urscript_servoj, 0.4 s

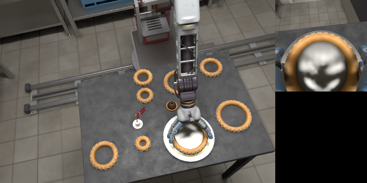R joints 5 67 92 0 -17 90, 910 -64 51, 63 -6 -78, -9 -100 0, 126, tips 19 -82 142, 18 82 142, -18 86 140, -18 -86 140. Torso joints 571. Camera 1222 -245 1075, -49 0 -87, 18 98 -10
servoj([0.0852, 1.1668, 1.5980, 0.0083, -0.3042, 1.5666])
rq_move(0)
set_thumb([0.019, -0.082, 0.142])
set_index([0.018, 0.082, 0.142])
set_middle([-0.018, 0.086, 0.140])
set_ring([-0.018, -0.086, 0.140])
set_torso([0.571])

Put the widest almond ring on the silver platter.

servoj([0.0871, 1.1766, 1.5913, -0.0148, -0.3097, 1.5809])
set_middle([-0.018, 0.040, 0.152])
set_ring([-0.018, -0.039, 0.152])
